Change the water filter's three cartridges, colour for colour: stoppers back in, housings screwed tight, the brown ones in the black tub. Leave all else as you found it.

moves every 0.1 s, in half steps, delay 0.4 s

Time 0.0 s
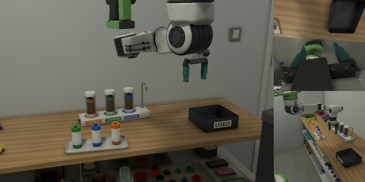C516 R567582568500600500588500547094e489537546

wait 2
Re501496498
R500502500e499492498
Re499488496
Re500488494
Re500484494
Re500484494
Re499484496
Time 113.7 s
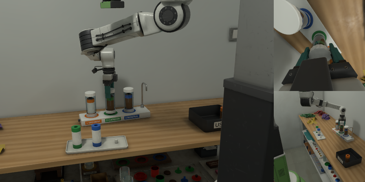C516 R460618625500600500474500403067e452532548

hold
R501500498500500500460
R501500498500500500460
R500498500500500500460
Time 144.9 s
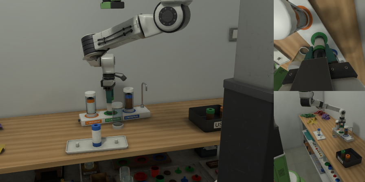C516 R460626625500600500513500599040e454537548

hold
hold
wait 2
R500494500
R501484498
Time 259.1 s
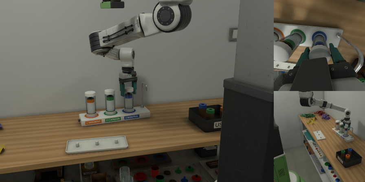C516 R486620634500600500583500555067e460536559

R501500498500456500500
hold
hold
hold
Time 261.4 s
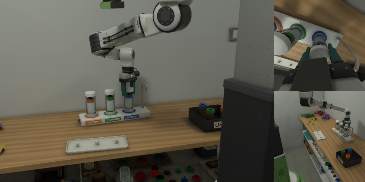C516 R486620634500600500576500565058e460536559

R500504500500606500500e501492504
R500504500500606500500
R500504500500606500500e501494504
R498504499500604500500
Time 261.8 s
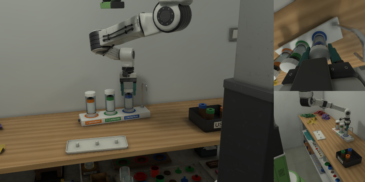C516 R486620634500600500600500493058e460534560

R498504499500604500500e501494504
R498504499500606500500
R498504499500606500500
R498504499500606500500e501496504
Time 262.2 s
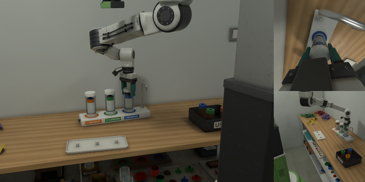C516 R486620634500600500566500425058e460532561

R498506499500606500500
R498506501500606500500
R498506501500606500500e503498505
R498506501500596500500
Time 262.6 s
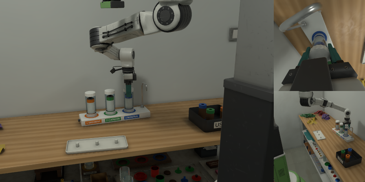C516 R486620634500600500505500400058e460531561

R499506502500582500500
R499506502500566500500
R499506502500552500500e503498505
R499506502500540500500
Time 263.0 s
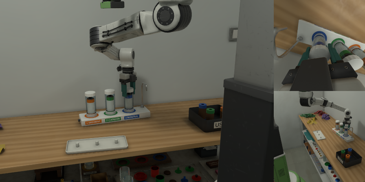C516 R486620633500600500426500433058e460530562

R499506502500530500500
R499506502500522500500
hold
hold
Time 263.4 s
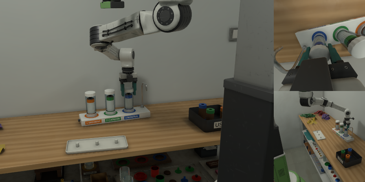C516 R486620633500600500403500476058e460529562

hold
R500506500499506502522
hold
hold
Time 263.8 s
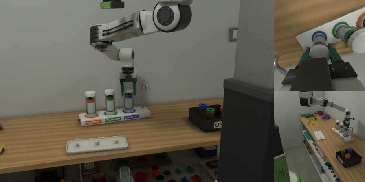C516 R486620634500600500401500488059e460529562

hold
R500500500
hold
hold
hold
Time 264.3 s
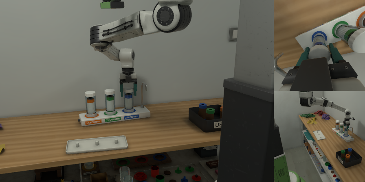C516 R486621634500600500400500490071e460529562

R500494500
R500484500
R500466500
R500444500
R503426497e483452493
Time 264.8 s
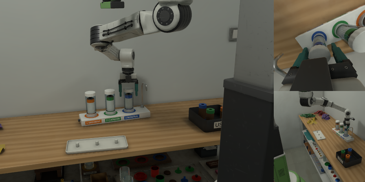C516 R486621634500600500400500491081e460529563

R510416495e483444493
R529420488e487450494
R551432475e491458495
R563448469e498466501
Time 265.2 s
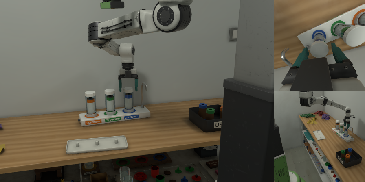C516 R486612634500600500400500491081e459526562

R565460469e501474504
R555474477e504482507
R536484484
R519490491
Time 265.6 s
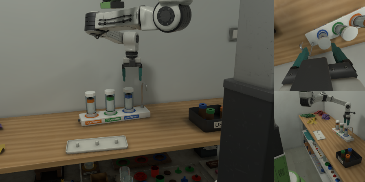C516 R494596630500600500400500491081e456515561

hold
R502500499
hold
hold
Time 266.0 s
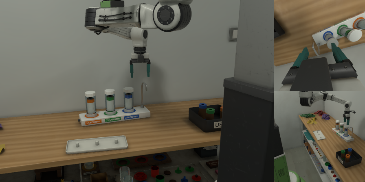C516 R504591625500600500400500491081e456511562

hold
hold
hold
hold
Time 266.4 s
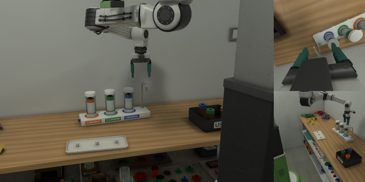C516 R504591625500600500400500491081e456511562

hold
hold
hold
hold
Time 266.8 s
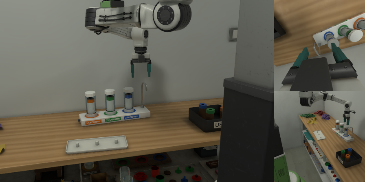C516 R504591625500600500400500491081e456511562

done
